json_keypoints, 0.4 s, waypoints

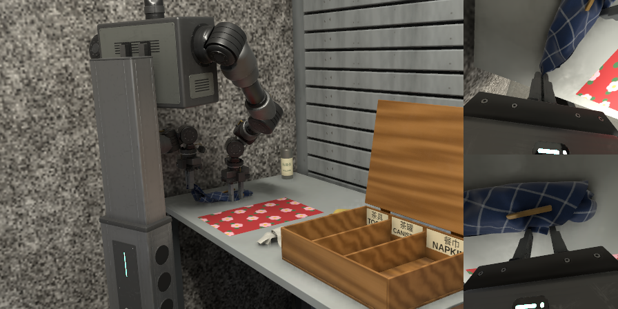R 448 8 17, 3 4 -100, 94 -35 1, 34. L 323 141 81, -2 1 -100, -23 -97 -1, 2. Base. Camera -1256 -1229 639, 79 58 -21, 58 -81 -6
{"right": {"points": [445.0, 2.8, 136.6, 423.0, 17.5, 16.5, 473.6, -1.2, 17.1]}, "left": {"points": [324.7, 139.6, 201.3, 320.1, 130.2, 81.2, 325.3, 151.7, 81.4]}, "base": [0.0, 0.0, 0.000]}

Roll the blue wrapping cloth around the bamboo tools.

{"right": {"points": [445.1, 2.8, 134.5, 423.1, 17.5, 14.4, 473.7, -1.2, 15.0]}, "left": {"points": [324.7, 139.6, 201.3, 320.4, 131.3, 81.2, 325.0, 150.7, 81.4]}, "base": [-0.1, 0.0, 0.000]}
